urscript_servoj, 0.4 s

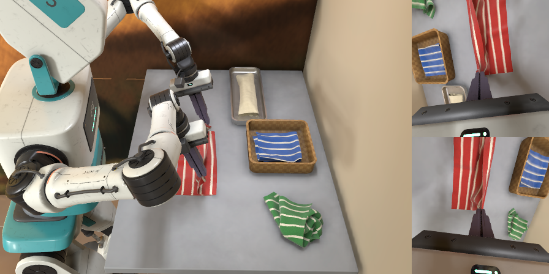R joints 117 24 -105 118 -89 79 9, 424 -67 85, 34 -4 -94, 93 -10 34, 2. L joints 122 51 -119 120 -86 62 -30, 460 173 68, 29 -17 -94, -95 10 -31, 2. Torso joints 302. Base. Camera 357 -829 938, 8 72 -68, 99 -10 0
servoj([2.0479, 0.4163, -1.8338, 2.0672, -1.5609, 1.3710, 0.1609]) # right
rq_move(251) # right
servoj([2.1290, 0.8826, -2.0727, 2.0949, -1.5006, 1.0762, -0.5305]) # left
rq_move(251) # left
set_torso([0.302])
set_base([0.000, 0.000, 0.0000])

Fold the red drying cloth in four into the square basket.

servoj([2.0382, 0.3769, -1.8706, 2.2088, -1.6871, 1.3630, 0.3637]) # right
rq_move(254) # right
servoj([2.1189, 0.9329, -2.1003, 2.1975, -1.6007, 1.0490, -0.4603]) # left
rq_move(249) # left
set_base([0.000, 0.000, 0.0001])
